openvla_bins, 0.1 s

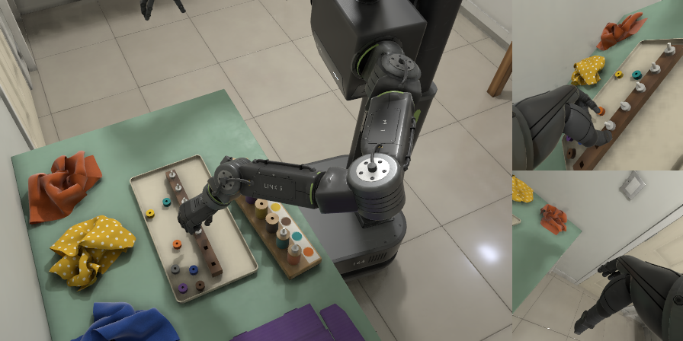R -248 -429 1360, 0 61 79, -96 23 -17, 81, tips 13 -10 103, 18 89 104, 3 90 105, -11 90 102, -24 88 86. L -139 126 1169, 0 61 79, 98 -17 13, 22, tips 12 -15 105, 13 -63 105, 5 -37 62, -8 -34 55, -18 -33 50. Base. Camera 1065, 0 -61 -79

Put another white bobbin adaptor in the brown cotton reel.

128 128 128 128 128 128 255 128 128 128 128 128 128 128 128 128 128 128 128 128 128 128 128 130 131 128 128 128 66 128 126 128 128 130 128 128 128 128 128 128 128 128 128 128 128 128 128
